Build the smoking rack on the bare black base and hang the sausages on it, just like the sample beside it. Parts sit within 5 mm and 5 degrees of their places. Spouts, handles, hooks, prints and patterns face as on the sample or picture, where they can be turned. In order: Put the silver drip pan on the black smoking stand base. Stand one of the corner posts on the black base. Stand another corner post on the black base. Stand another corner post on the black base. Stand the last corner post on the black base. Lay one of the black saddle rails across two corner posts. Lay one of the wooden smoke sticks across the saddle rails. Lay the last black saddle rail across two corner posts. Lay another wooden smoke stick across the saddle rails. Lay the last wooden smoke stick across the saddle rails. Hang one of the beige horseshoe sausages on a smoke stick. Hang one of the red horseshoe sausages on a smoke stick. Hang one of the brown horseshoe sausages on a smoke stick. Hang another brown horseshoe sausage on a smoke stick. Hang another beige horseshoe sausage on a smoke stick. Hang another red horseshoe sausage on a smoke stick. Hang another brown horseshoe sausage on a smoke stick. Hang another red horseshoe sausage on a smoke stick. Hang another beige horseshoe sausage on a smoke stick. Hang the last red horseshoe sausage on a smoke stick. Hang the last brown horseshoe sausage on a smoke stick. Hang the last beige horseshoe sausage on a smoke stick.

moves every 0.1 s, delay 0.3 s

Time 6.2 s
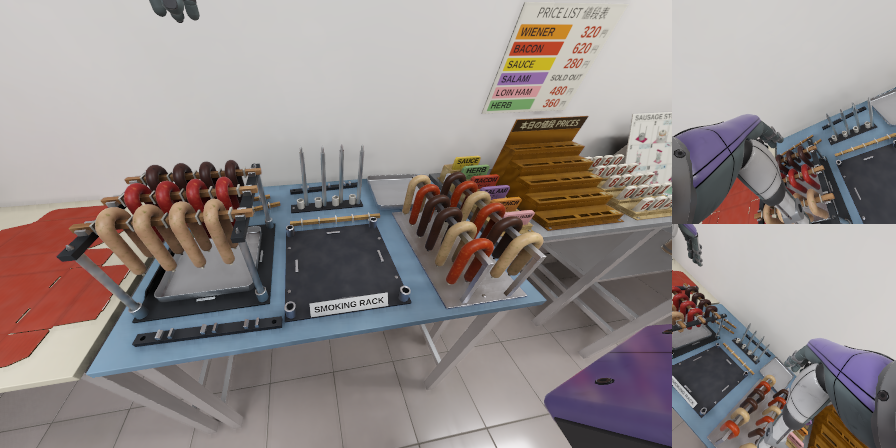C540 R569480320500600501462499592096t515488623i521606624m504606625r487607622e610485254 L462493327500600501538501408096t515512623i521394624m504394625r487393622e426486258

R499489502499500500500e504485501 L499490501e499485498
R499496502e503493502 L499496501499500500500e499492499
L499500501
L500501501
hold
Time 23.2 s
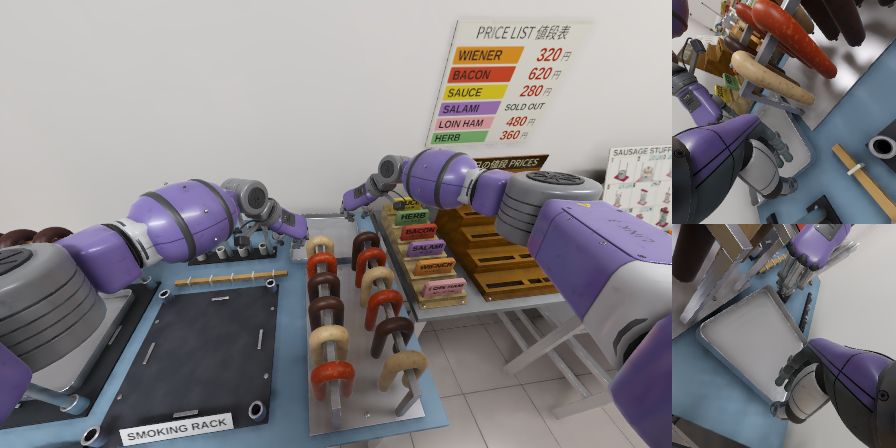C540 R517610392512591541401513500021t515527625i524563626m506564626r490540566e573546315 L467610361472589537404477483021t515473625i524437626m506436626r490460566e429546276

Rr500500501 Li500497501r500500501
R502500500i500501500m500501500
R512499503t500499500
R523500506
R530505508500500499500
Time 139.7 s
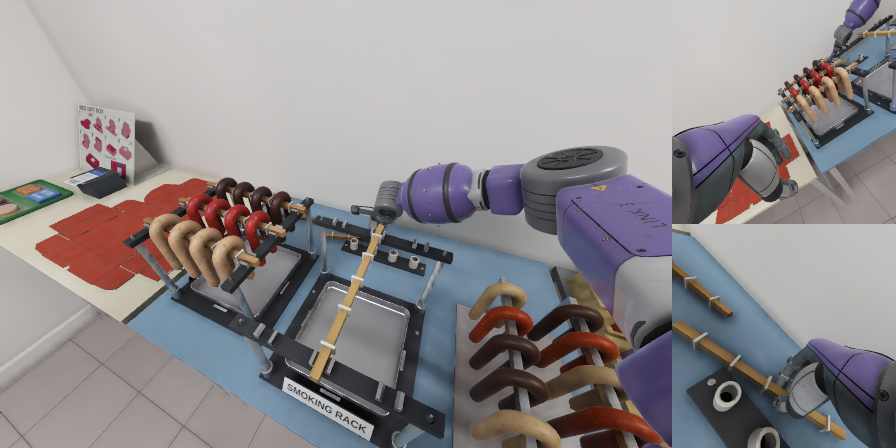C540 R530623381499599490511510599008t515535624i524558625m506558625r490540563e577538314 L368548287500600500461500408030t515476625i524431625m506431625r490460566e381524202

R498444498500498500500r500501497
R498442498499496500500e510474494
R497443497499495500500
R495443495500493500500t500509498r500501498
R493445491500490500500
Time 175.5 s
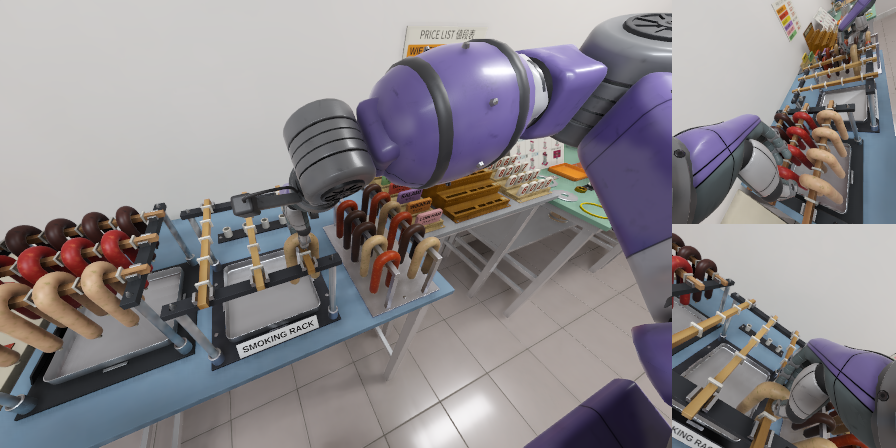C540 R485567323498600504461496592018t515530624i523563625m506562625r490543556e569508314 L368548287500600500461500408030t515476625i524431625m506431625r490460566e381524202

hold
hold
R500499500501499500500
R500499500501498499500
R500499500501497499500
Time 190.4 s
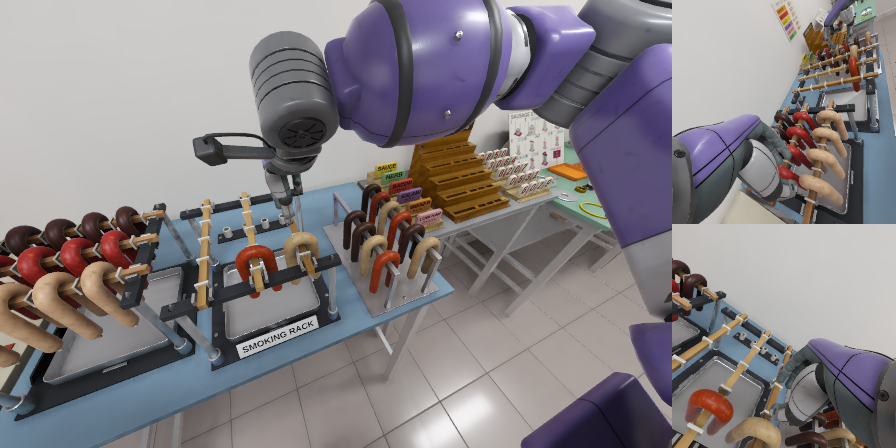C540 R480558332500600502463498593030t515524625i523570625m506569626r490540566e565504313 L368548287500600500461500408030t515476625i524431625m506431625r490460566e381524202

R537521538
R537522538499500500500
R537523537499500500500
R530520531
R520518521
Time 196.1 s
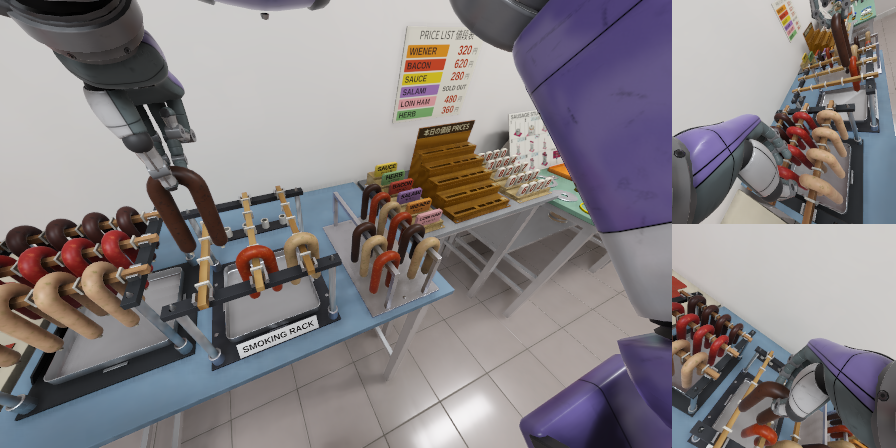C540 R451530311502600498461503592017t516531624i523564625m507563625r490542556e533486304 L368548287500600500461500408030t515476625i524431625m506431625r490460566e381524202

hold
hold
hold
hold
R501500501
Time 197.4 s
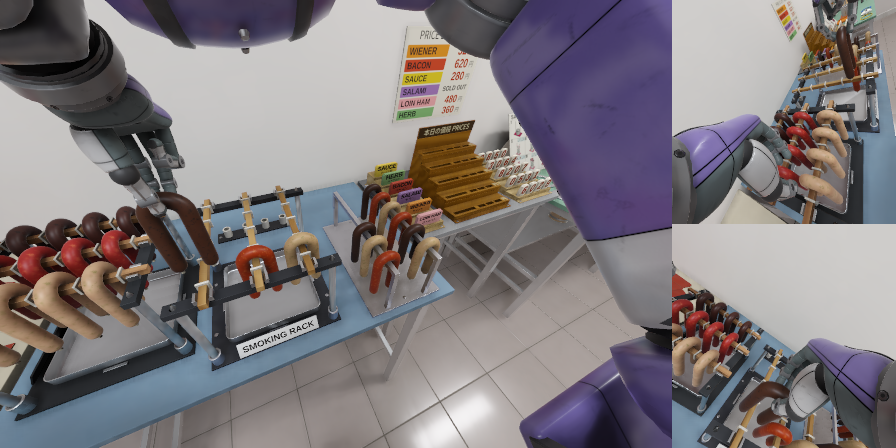C540 R447537307501600497461503592017t516531624i523564625m507563625r490542556e530488305 L368548287500600500461500408030t515476625i524431625m506431625r490460566e381524202

R500514500502498500500
R500512499501498500500
R500512499501499500500
R500519500
R500529500e496509504
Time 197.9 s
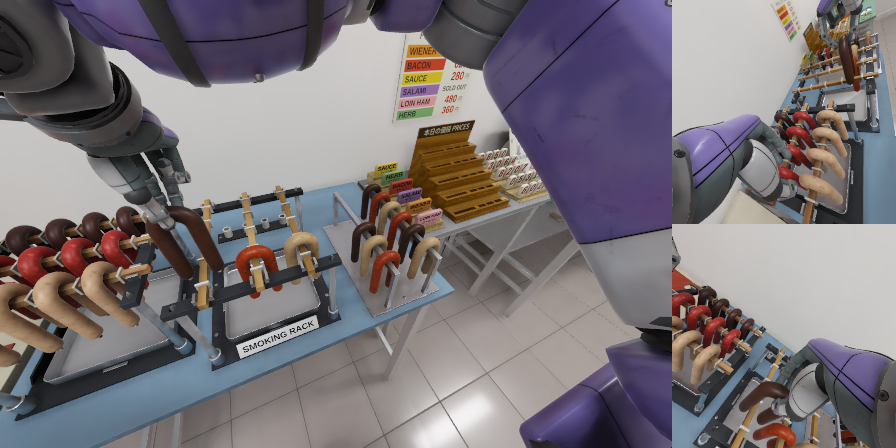C540 R447543307501600501458500591017t516531624i523564625m507563625r490542556e529490306 L368548287500600500461500408030t515476625i524431625m506431625r490460566e381524202

R500537500e493513505
R500540500e494516507
R500536500e493516506
R500528500
R500515499
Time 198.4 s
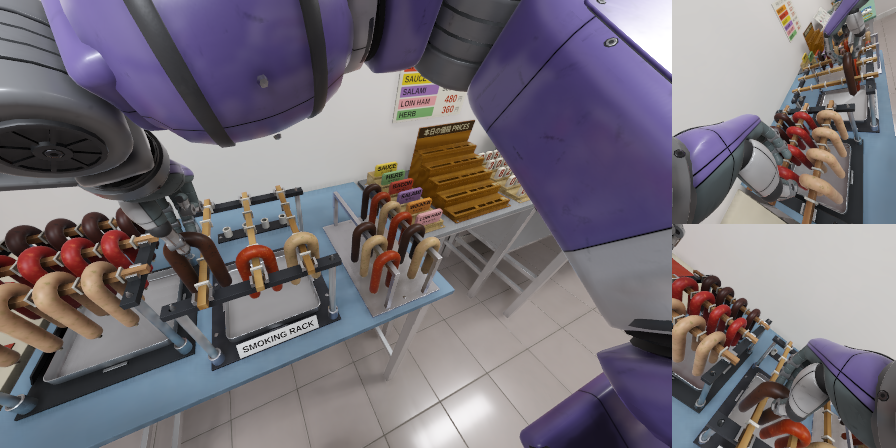C540 R447556307502600502457499590017t516531624i523564625m507563625r490542556e528494308 L368548287500600500461500408030t515476625i524431625m506431625r490460566e381524202

R500505499
hold
hold
Rt501508498i500497500m499495499r500501499
Rt500503500i500499500m500498500r500501500
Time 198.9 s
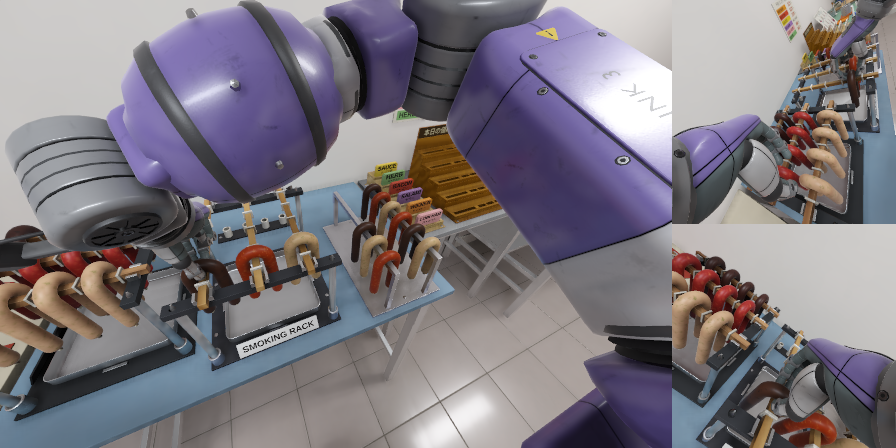C540 R447568306501600502457499590017t516531624i523564625m507563625r490542556e525500310 L368548287500600500461500408030t515476625i524431625m506431625r490460566e381524202

Rt500499500i500501500m500501500r500499500
Rt500499500r500499501
Rt500498499i500502499m500502499
Rt500498500i500503500m500502500
Rt500495500i500505500m500505500r500500501
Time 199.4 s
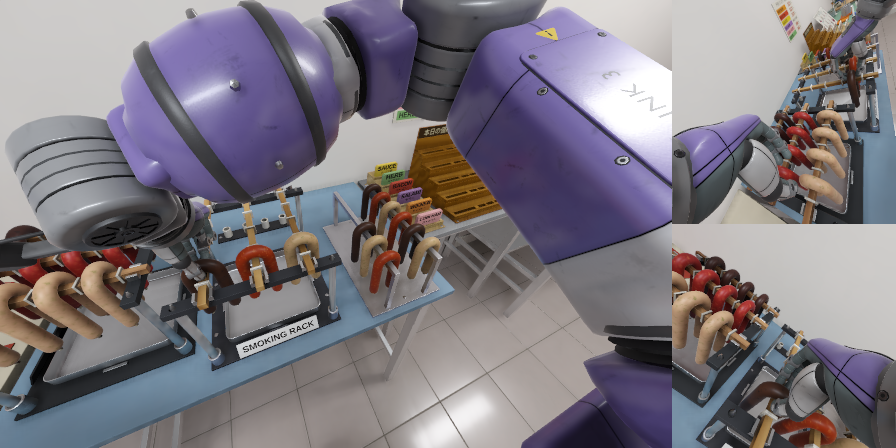C540 R447568306501600502457499590019t516530625i524565625m506563626r490543556e525500310 L368548287500600500461500408030t515476625i524431625m506431625r490460566e381524202

Ri500503501r500499505
Rt499497500r500499505
Rr500499506
R500498500t499498500r500499505
R500488500
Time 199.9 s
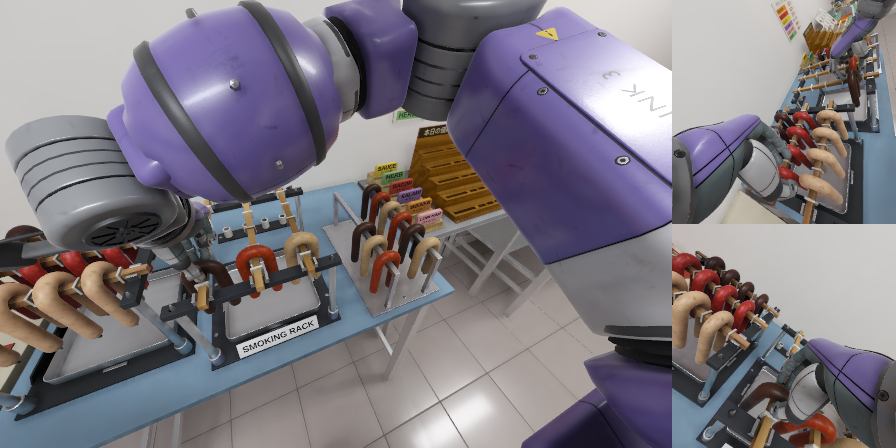C540 R447568306501600502457499590028t516526624i524569625m506568626r490542558e525500310 L368548287500600500461500408030t515476625i524431625m506431625r490460566e381524202

R502478502
R512477509
R524480518t500501500
R534487526e540495505
R540492531499501500500e546499505
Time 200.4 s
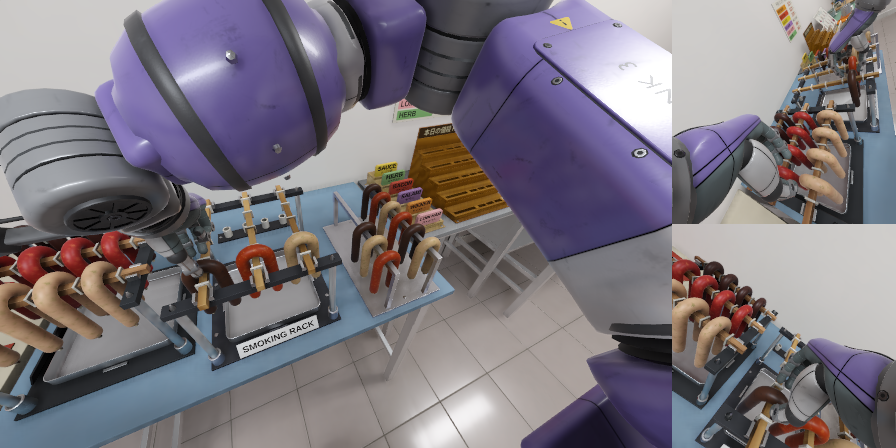C540 R447563307501600502457499590030t515524624i524569626m506569626r490540566e527498310 L368548287500600500461500408030t515476625i524431625m506431625r490460566e381524202

R541497532e548505505
R542501533499501499500e548508503
R540505533498501499500
R540508535
R540513533499501500500
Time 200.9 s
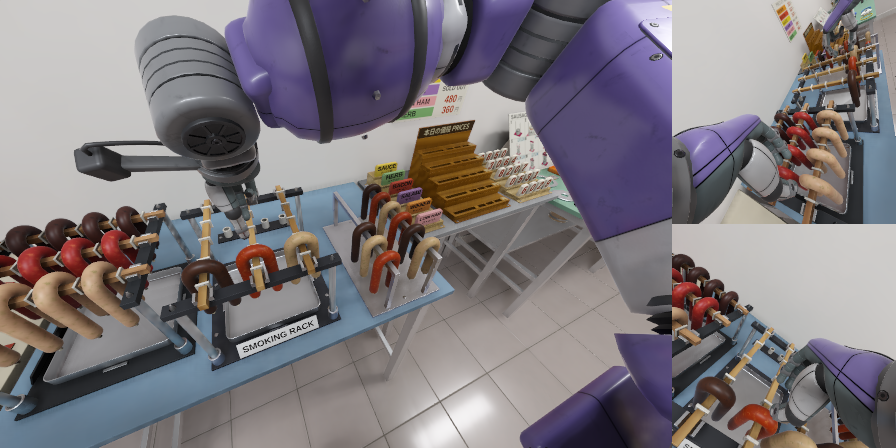C540 R465556321501600501458499591030t515525624i524569626m506569626r490540566e549497313 L368548287500600500461500408030t515476625i524431625m506431625r490460566e381524202

R541516531499501500500e539516495
R541518527e536516493
R542518525499501500500e536517491
R543520523e535518489
R544522522e533517487
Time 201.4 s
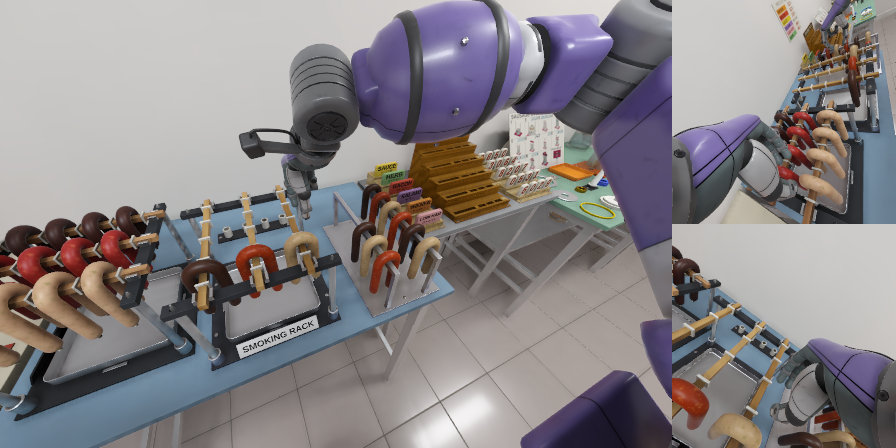C540 R486562338502600498459503591030t515525624i524569626m506569626r490540566e571505312 L368548287500600500461500408030t515476625i524431625m506431625r490460566e381524202

R543522521500501499500e529517487
R539520518
R530519513
R518516507
R508509504
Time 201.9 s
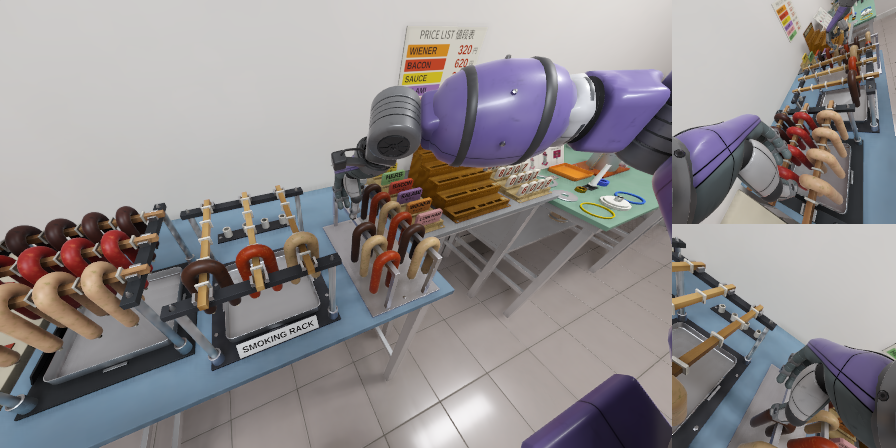C540 R509572351502600497461504592030t515525624i524569626m506569626r490540566e590514306 L368548287500600500461500408030t515476625i524431625m506431625r490460566e381524202

R502503501500500500500
hold
hold
hold
hold
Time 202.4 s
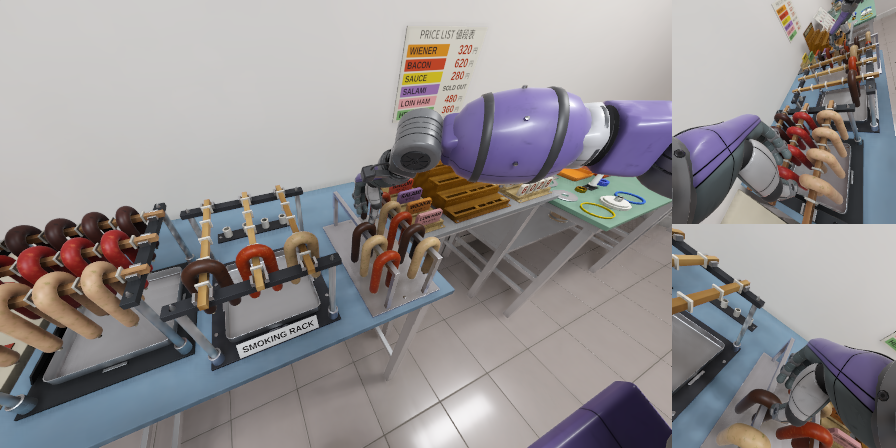C540 R518579355502600497461504592030t515525624i524569626m506569626r490540566e596519303 L368548287500600500461500408030t515476625i524431625m506431625r490460566e381524202

R499499500
hold
R499500500
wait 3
R500505500499500501500
R501510499499499501500
R501513500
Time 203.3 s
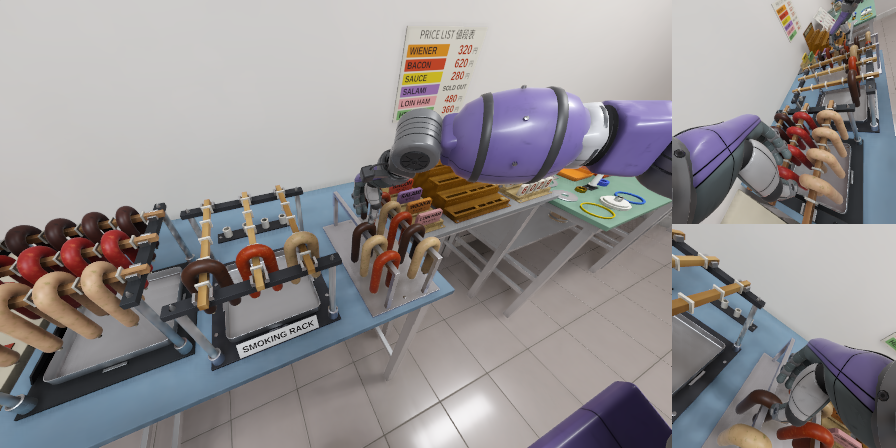C540 R518579355502600497461504592030t515525624i524569626m506569626r490540566e595519303 L368548287500600500461500408030t515476625i524431625m506431625r490460566e381524202

R500514500
R500514500
R500513499
R500508500
hold
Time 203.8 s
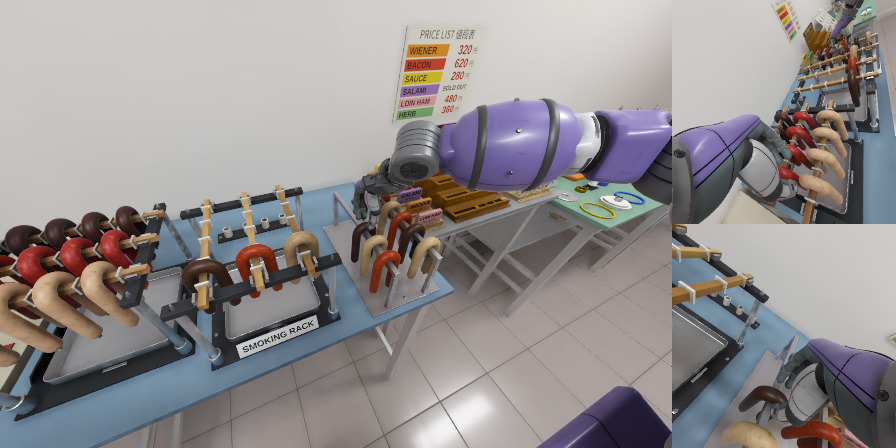C540 R518583355501600496460504592030t515525624i524569626m506569626r490540566e595521304 L368548287500600500461500408030t515476625i524431625m506431625r490460566e381524202

R500500500
hold
Rt500503500i500496500m500496500
Rt500505500i500494500m500494500
Rt500505500i500494500m500494500
Rt500505500i500494500m500494500
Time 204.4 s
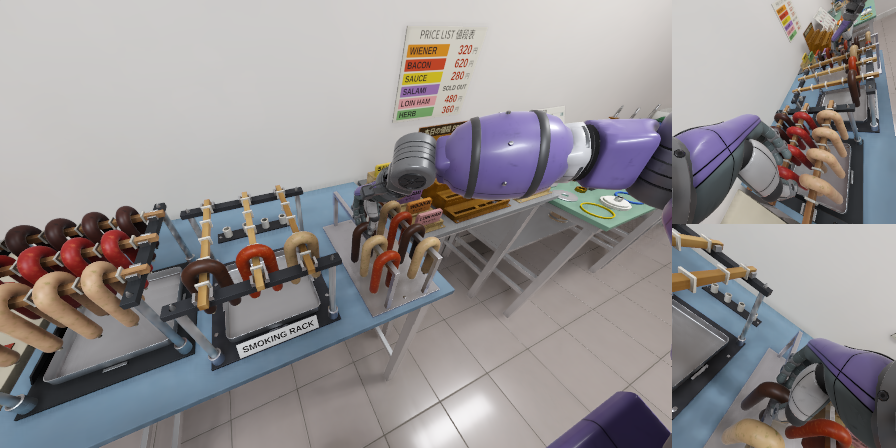C540 R518587355501600496460504592030t515525624i524569626m506569626r490540566e595522304 L368548287500600500461500408030t515476625i524431625m506431625r490460566e381524202

Rt500499500m500494500
Rt500504499i500498499m500498499
Rt501510497i499497498m500497497r500500498
Rt501514496i499497498r500500497
R500498500t501512497i499496499m499496498
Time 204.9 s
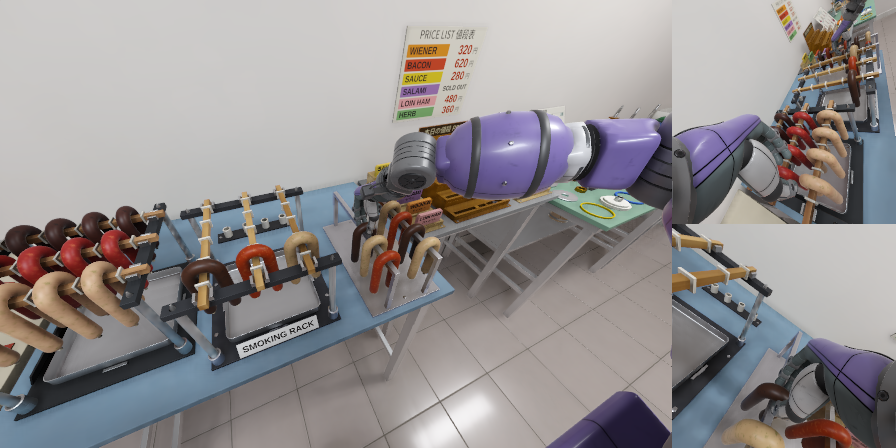C540 R518587355501600496460504592020t515527625i524562626m507561626r490540566e595522304 L368548287500600500461500408030t515476625i524431625m506431625r490460566e381524202

R500485500i499494498m499495498r500500497
R500469500r500500497e502487496
R500456500m500494498e502482495
R500449500i500494499r500500497
R500450500500500500500
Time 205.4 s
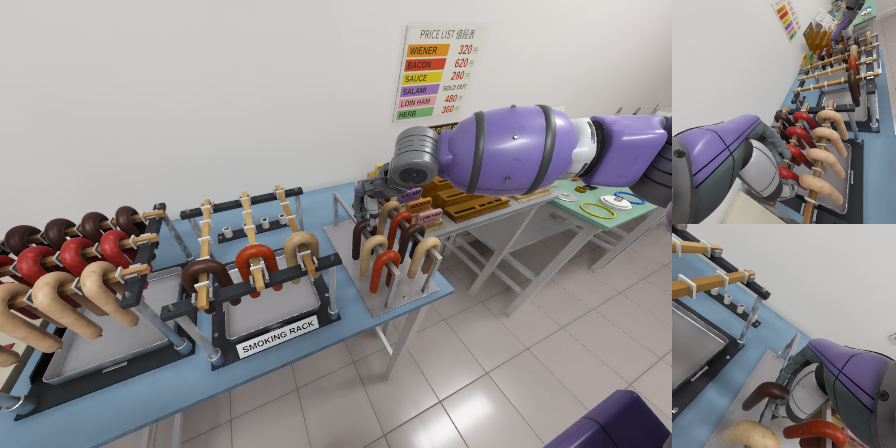C540 R518583355501600496460504592018t515530624i523563625m506563625r490540562e595522304 L368548287500600500461500408030t515476625i524431625m506431625r490460566e381524202

R498452500r500501497
R488460495
R477464490e484477505
R468467485r500501499
R463469483
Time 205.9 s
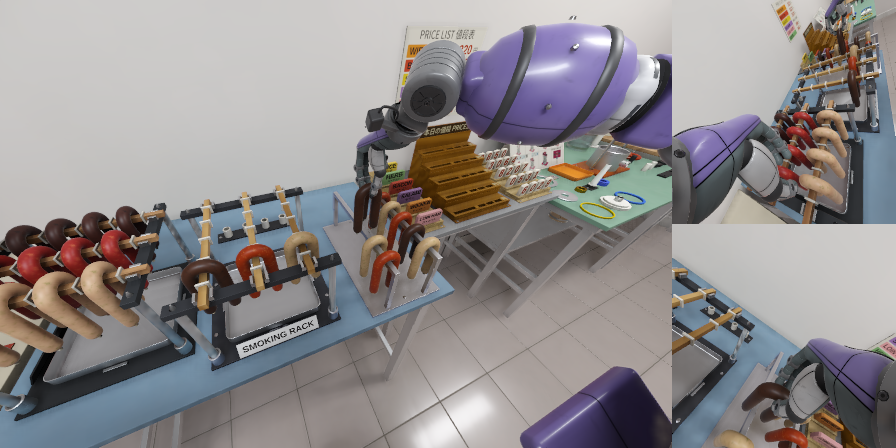C540 R517558354501600496460504592018t515530624i524562626m506563625r490541557e596514302 L368548287500600500461500408030t515476625i524431625m506431625r490460566e381524202

R460471482
R458471481r500501499
R457473480e463484510
R457476480e462485508
R455482480500499500500e459483505
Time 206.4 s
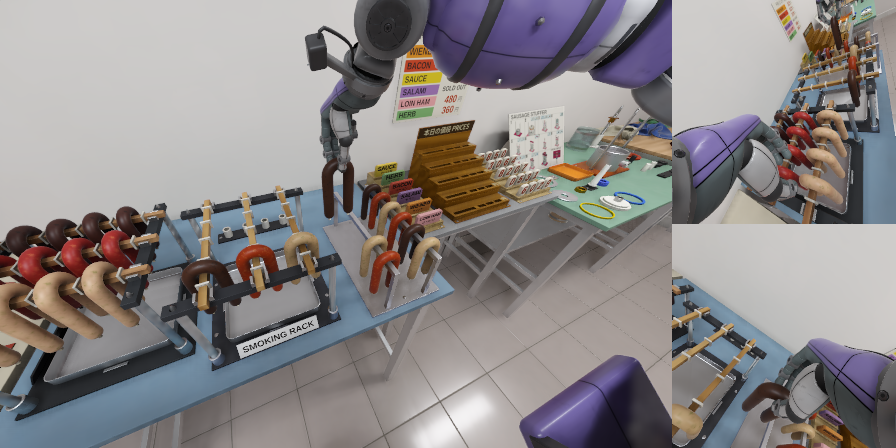C540 R499541346501600496460504592018t515530624i524562626m506563625r490542556e583502306 L368548287500600500461499408030t515476625i524431625m506431625r490460566e381524202

R453486479e457483502
R452493479e455485500
R452498479
R451502478
R452505478501500500500
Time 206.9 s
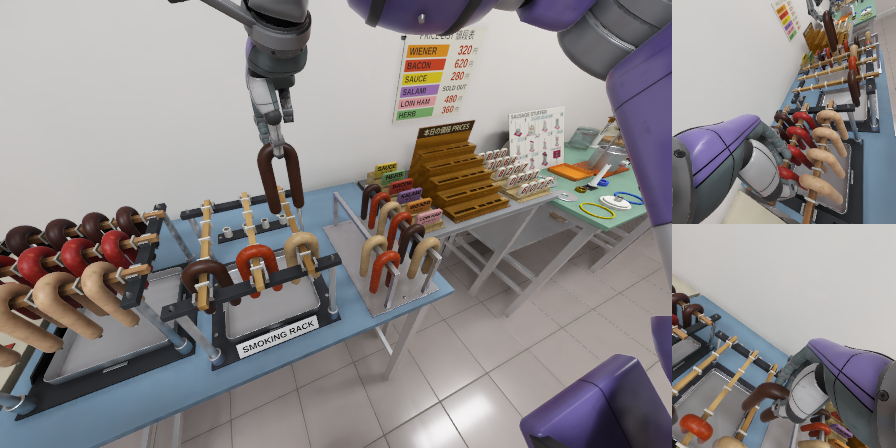C540 R474531334502600496459504591018t515530624i524562626m506563625r490543555e562492309 L368548287500600500461499408030t515476625i524431625m506431625r490460566e381524202

R454507479e455496493
R457509480e458498491
R467511485e469501493
R481511492
R493506498
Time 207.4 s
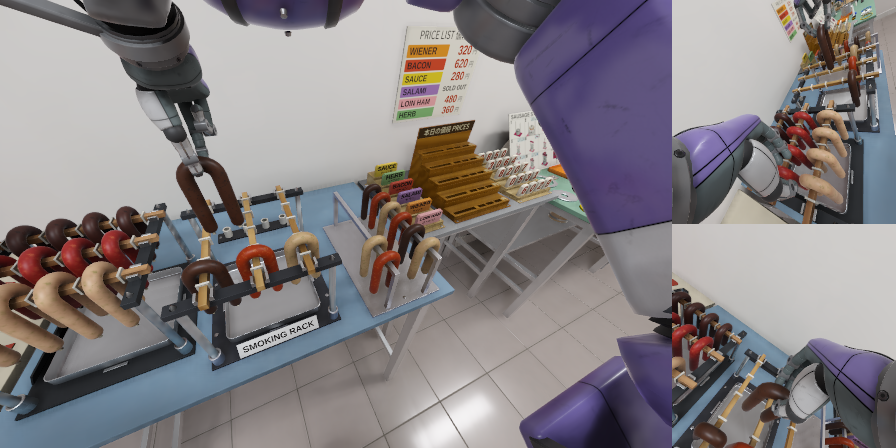C540 R449533322502600497460504591018t515530624i524562626m506563625r490543555e536489307 L368548287500600500461500408030t515476625i524431625m506431625r490460566e381524202

hold
hold
hold
R500510500499500501500
R500520501498501502500
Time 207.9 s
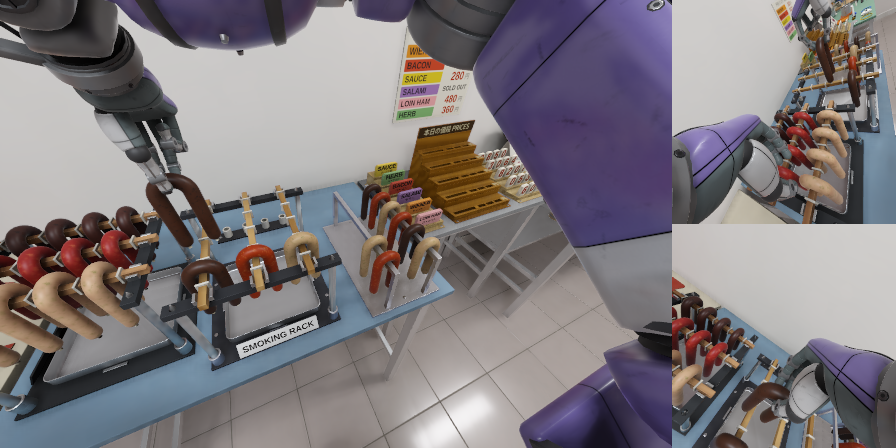C540 R441537319502600497460503591018t515530624i524562626m506563625r490543555e527489305 L368548287500600500461500408030t515476625i524431625m506431625r490460566e381524202

R500521501
R500518501499500501500
R500523500
R500530500e498510505
R500537500e496514506
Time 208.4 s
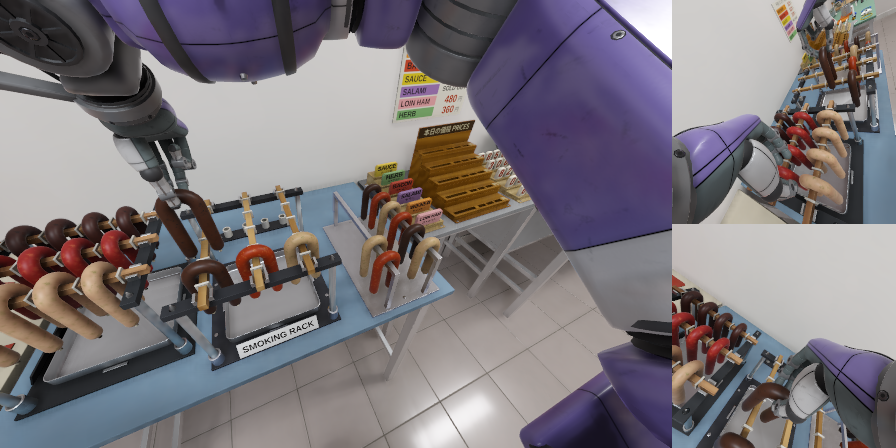C540 R441544319500600495460505592018t515530624i524562626m506563625r490543555e527492307 L368548287500600500461500408030t515476625i524431625m506431625r490460566e381524202

R500540500e496517507
R500536500e497515506
R500527500e496512504
R500515500e497507502
hold
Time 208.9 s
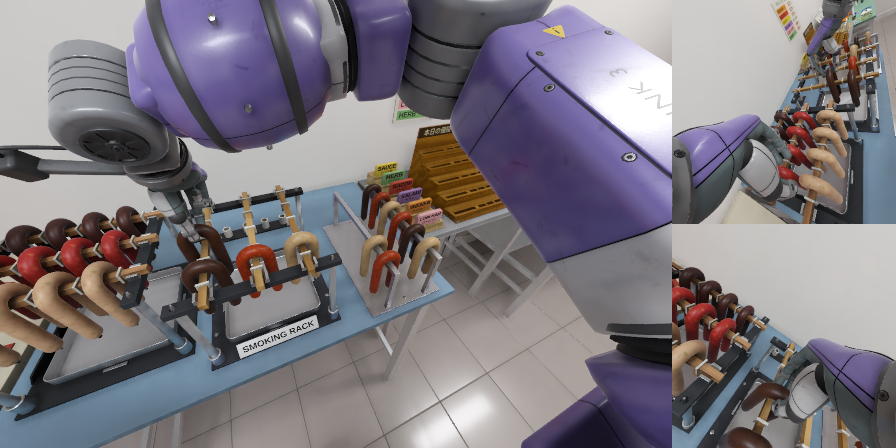C540 R441562319500600494460505592018t515530624i524562626m506563625r490543555e526500310 L368548287500600500461500408030t515476625i524431625m506431625r490460566e381524202

hold
hold
Rt501506499i499497499m500498499
Rt500499500i500499500m500499500
Ri500501500m500501500
Rt500499500i500502500m500502500
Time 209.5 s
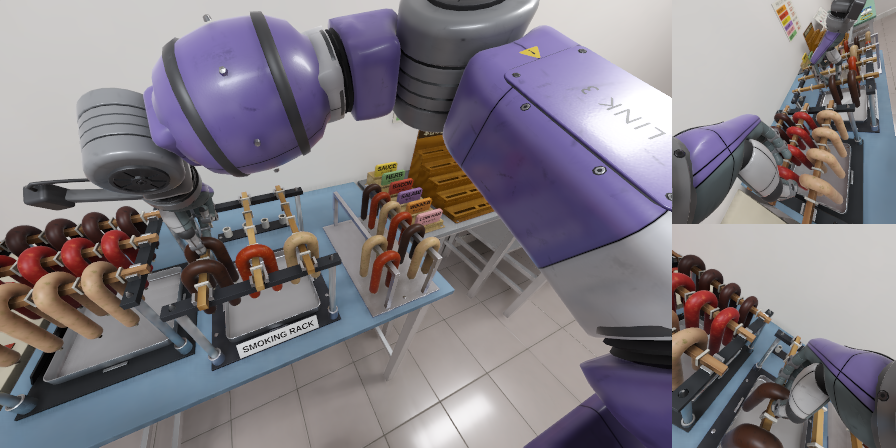C540 R441568319499600495460505592018t515530624i524562626m506562625r490543555e525503311 L368548287500600500461500408030t515476625i524431625m506431625r490460566e381524202

Rt500499500i500503500m500503500
Rt500498500i500503500m500503500
Rt500496500i500505500m500505500r500499504
Rt500497500m500504500r500499505
Rm500504500r500499505
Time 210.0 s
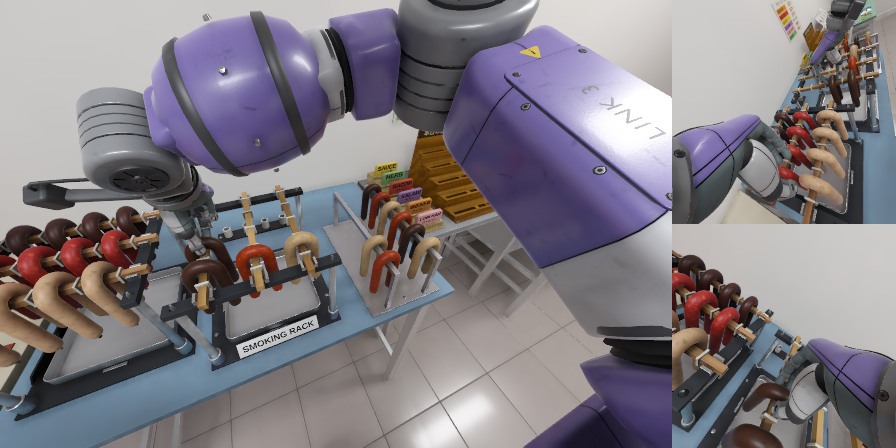C540 R441568319499600495460505592022t515528624i524564626m506565625r490543555e525503311 L368548287500600500461500408030t515476625i524431625m506431625r490460566e381524202

Ri500502500r500499506
R500494500r500499505
R501483500r500499504
R508477503
R520478509m500499500
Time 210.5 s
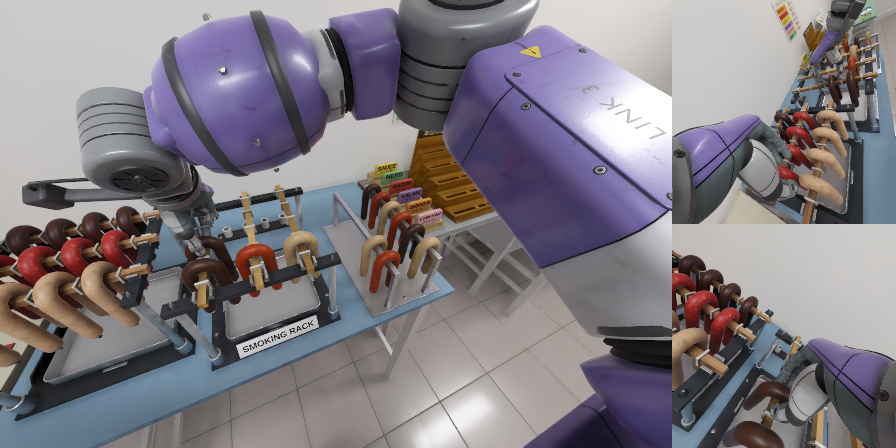C540 R441568319499600495460505592029t515525624i524569626m506569625r490541562e525503311 L368548287500600500461500408030t515476625i524431625m506431625r490460566e381524202

R533484515e533490503
R542490519500500499500
R547495520
R548499521
R549502521500500499500e548505500
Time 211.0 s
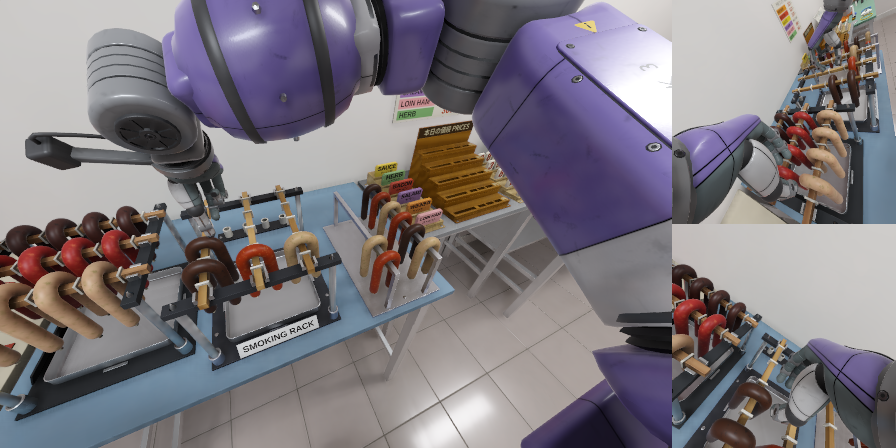C540 R449558323499600495460504592030t515524624i524570626m506570625r490540566e535498312 L368548287500600500461500408030t515476625i524431625m506431625r490460566e381524202

R549507520e546506497
R548511517501500499500
R547514514
R548517512500500498500
R548519509e544515488
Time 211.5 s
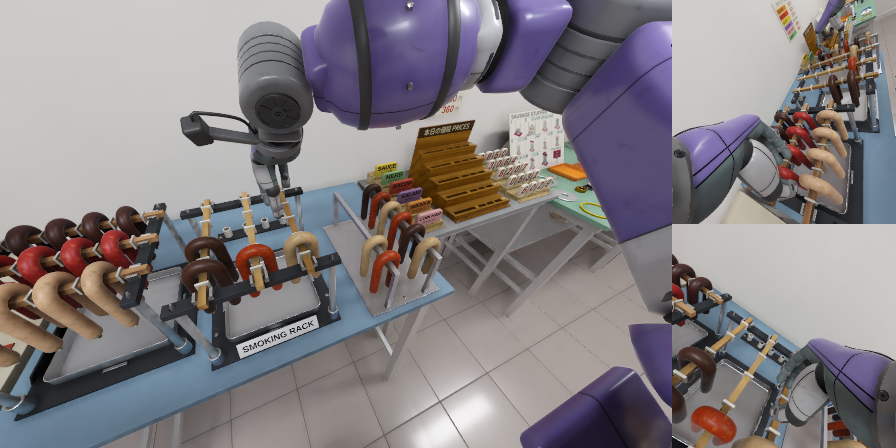C540 R475558334500600495460505592030t515524624i524570626m506569625r490540566e561500313 L368548287500600500461500408030t515476625i524431625m506431625r490460566e381524202

R549520507501500499500
R549520505
R548521505
R546521504
R538520503
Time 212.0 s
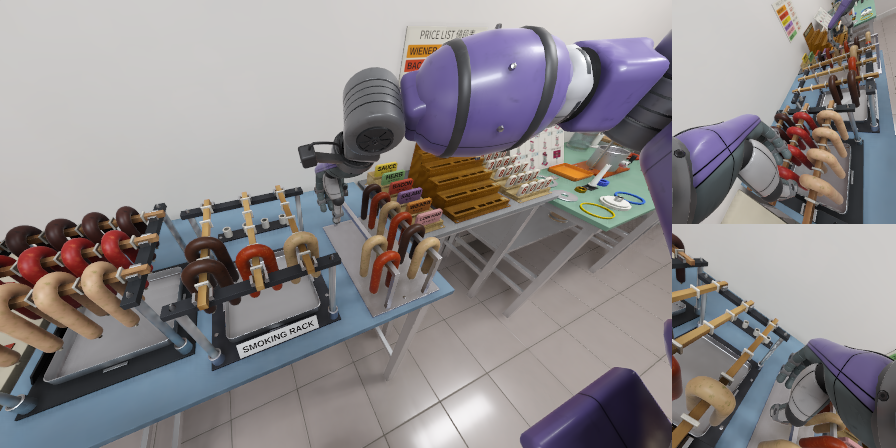C540 R501567340502600497460504592030t515524624i524570626m506569625r490540566e585509308 L368548287500600500461500408030t515476625i524431625m506431625r490460566e381524202

R526518502
R513513501500500499500
hold
hold
hold
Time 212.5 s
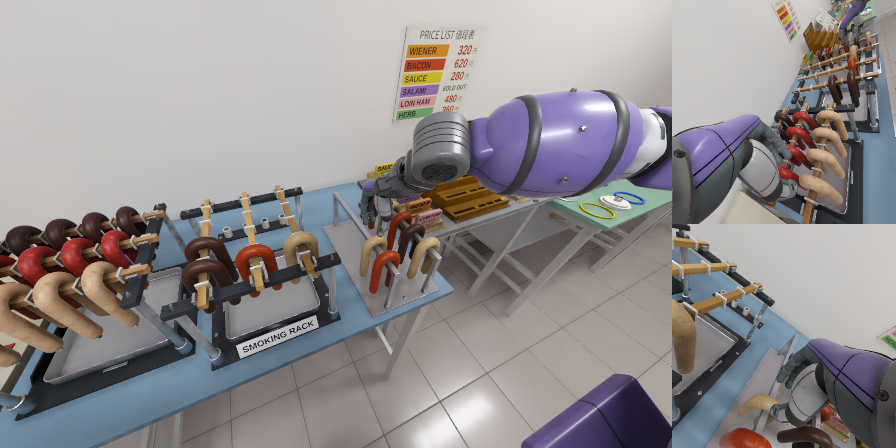C540 R522578343502600497460504592030t515524624i524570626m506569625r490540566e602521297 L368548287500600500461500408030t515476625i524431625m506431625r490460566e381524202

R499504501499501501500e498496501
R499510501498501501500e498499502
R499513501e499502502
R500514500
R500513500500500501500
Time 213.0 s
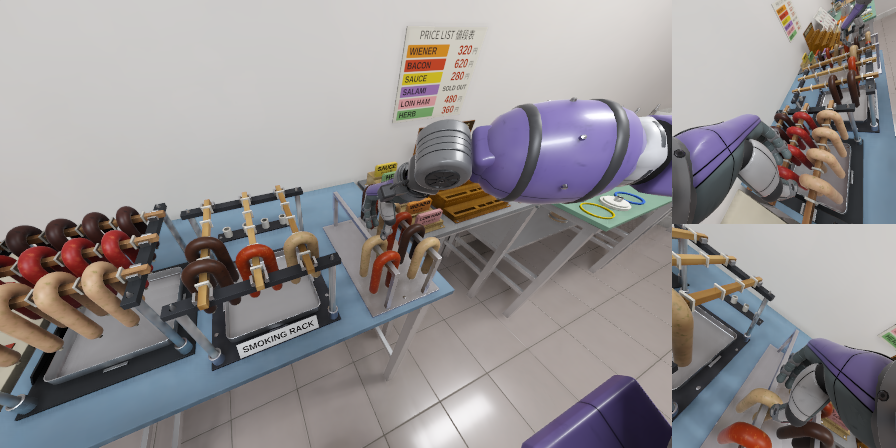C540 R523580343502600496460504592030t515524624i524570626m506569625r490540566e603521297 L368548287500600500461500408030t515476625i524431625m506431625r490460566e381524202

R500512500
R500507500
hold
hold
hold
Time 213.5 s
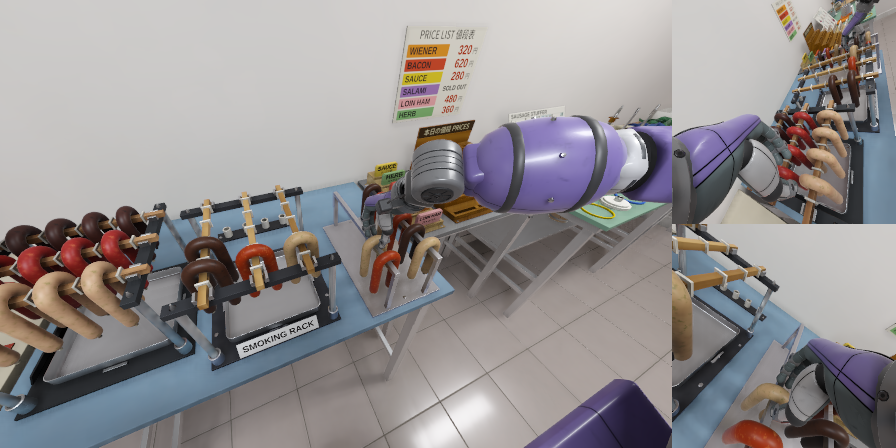C540 R523587343501600495461505592030t515524624i524570626m506569625r490540566e602522298 L368548287500600500461500408030t515476625i524431625m506431625r490460566e381524202

Rt500505500i500494500m500495500
hold
Rt500505500i500494500m500495500
Rt500505500i500494500m500495500
Rt501500500i500496500m500495500
Rt500502499i499498499m500499499
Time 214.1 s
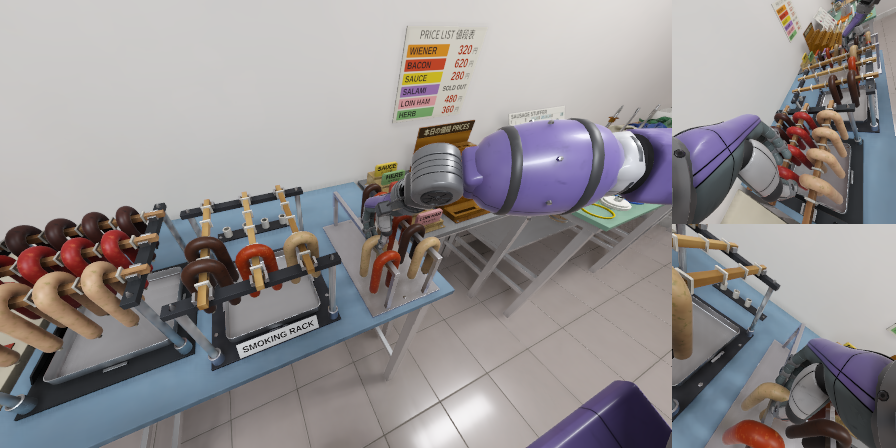C540 R523587343501600495461505592022t515528624i524565626m506565625r490540566e602522298 L368548287500600500461500408030t515476625i524431625m506431625r490460566e381524202

Rt501508498i499497499m500499499r500500499
Rt501513496i499496498m500498498r500500497
R500492500m499496499
R500476500t501511497i499493498m499495498r500500497
R500460500r500500497
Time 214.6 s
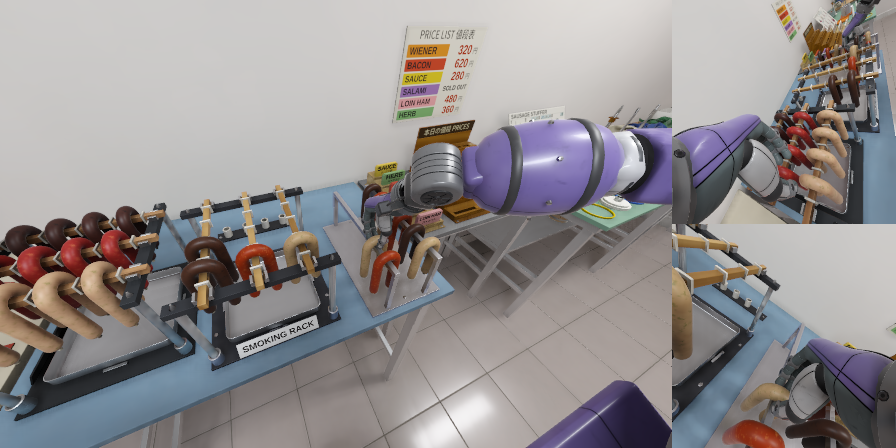C540 R523587343501600495461505592019t515529624i524563626m507563625r490540565e602522298 L368548287500600500461500408030t515476625i524431625m506431625r490460566e381524202

R500449500
R500447500r500500497e498482497
R499448500e496483499
R490455499r500501497e490486506
R476460496e478481514
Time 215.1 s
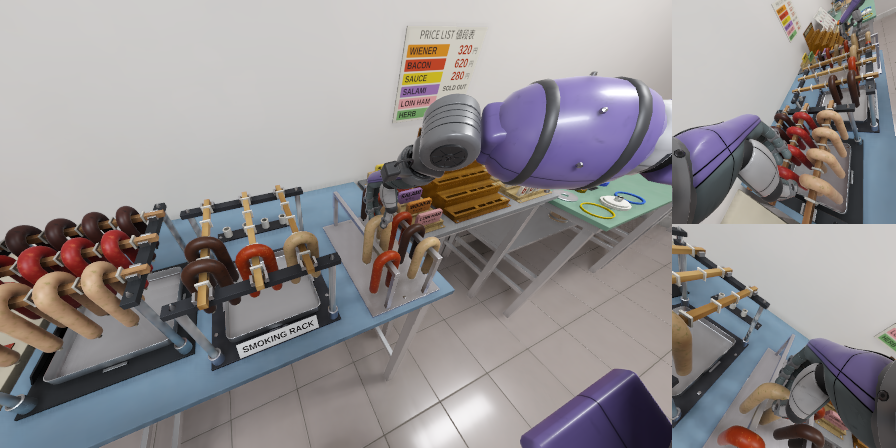C540 R523570343501600495461505592018t515530624i524563626m506563625r490540560e603519296 L368548287500600500461500408030t515476625i524431625m506431625r490460566e381524202

R463464494e471474517
R456465493r500501499
R455467493e461478519
R455468493
R453473493501500500500r499501499
